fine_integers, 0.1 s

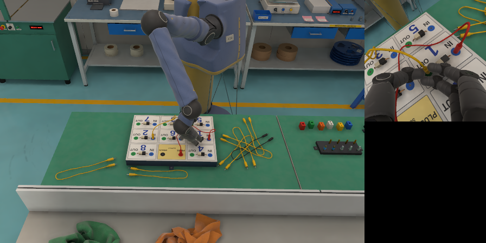R 451 -730 66, -24 53 -81, 97 10 -22, 0, tips 0 -12 159, 15 13 161, -15 0 155. Base. Camera 1166 -1551 1194, -50 53 -68, 71 70 2
45124,-72995,6615,-17637,-18357,-3052,0,0,-1189,15881,1517,1332,16082,-1517,25,15543,0,0,0

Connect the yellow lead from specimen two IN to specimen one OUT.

45149,-73036,5747,-17739,-18464,-3024,0,0,763,14495,1517,-1082,14481,-1517,-532,15141,-8,1,-3
